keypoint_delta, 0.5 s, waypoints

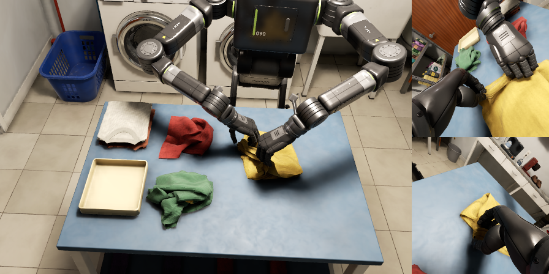R 148 1005 935, 0 100 0, 100 0 9, 37, tips 15 21 124, 21 73 125, 4 72 125, -12 72 122, -28 71 109. L 213 944 805, 0 100 0, 99 0 16, 0, tips 15 -42 125, 22 -54 126, 5 -52 125, -13 -47 122, -28 -49 109. Base. Camera 1034, 1 73 69, 100 -2 0

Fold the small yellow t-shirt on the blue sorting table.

R501494500504500500495500500t499501500i500499500m500500500r500500500l500503500 L502492499501500500501500500t506455471i497527486m500513493r500500500l500500500 B500500500
